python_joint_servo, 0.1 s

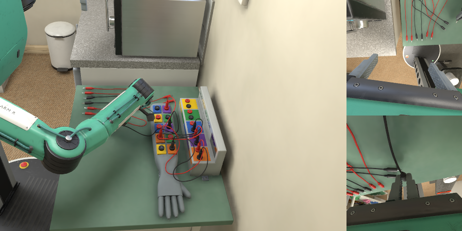R joints 67 10 -87 80 97 -96 68, 472 40 64, -52 -1 -85, 5 -100 -1, 10. L joints 117 77 -79 137 -57 110 -114, 320 328 412, 0 0 -100, 0 -100 0, 110. Torso joints 674. Camera 731 -821 931, -2 74 -67, 99 12 10
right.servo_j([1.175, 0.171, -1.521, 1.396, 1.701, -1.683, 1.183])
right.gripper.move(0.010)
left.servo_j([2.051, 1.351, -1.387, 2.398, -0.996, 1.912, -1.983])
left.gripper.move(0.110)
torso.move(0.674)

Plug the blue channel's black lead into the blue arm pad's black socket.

right.servo_j([1.258, 0.169, -1.526, 1.481, 1.626, -1.644, 1.244])
right.gripper.move(0.000)
left.servo_j([2.049, 1.352, -1.388, 2.398, -0.998, 1.911, -1.984])
